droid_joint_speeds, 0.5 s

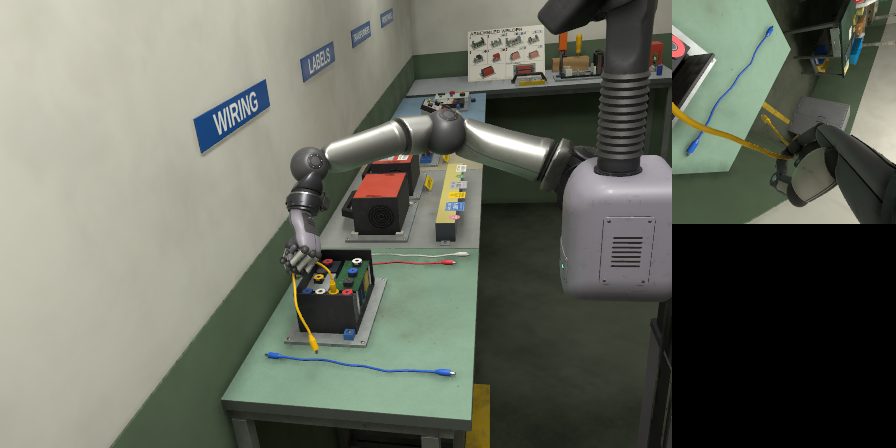R joints 111 13 71 61 -37 -59 -119, 594 100 1043, 60 30 -74, -69 67 -28, 0, tips 14 34 90, 16 41 91, 5 38 53, -8 36 47. Torso joints 745. Base. Camera 236 927 1523, 27 -87 -40, -96 -24 -12

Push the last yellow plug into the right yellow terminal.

[-0.07, -0.05, 0.04, 0.12, -0.11, -0.03, -0.07, 1.00, 0.000, 0.000, 0.000, 0.000, 0.000, 0.000, 0.000, 0.000, 0.000, 0.000, 0.000, 0.000, 0.001, 0.000, 0.000, 0.000]
